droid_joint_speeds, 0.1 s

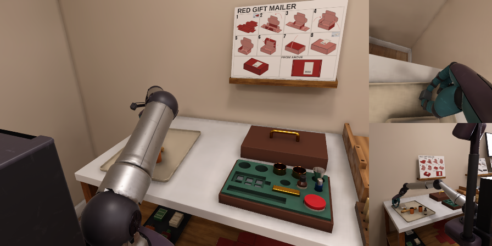R joints -10 69 43 39 -20 49 -35, 708 364 29, 0 0 -100, 48 88 0, 7, tips 15 32 125, 15 64 126, 6 44 74, -10 41 66, -21 39 60. Torso joints 569. Base. Camera -203 -313 521, 82 42 -39, 42 -90 -7

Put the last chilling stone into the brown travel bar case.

[0.00, 0.00, 0.00, 0.00, 0.00, 0.00, 0.00, 1.00, 0.000, 0.036, -0.017, 0.009, -0.045, -0.007, 0.000, 0.000, 0.000, 0.000, 0.000, 0.000, 0.000, 0.000, 0.000, 0.000, 0.000, 0.000, 0.00]
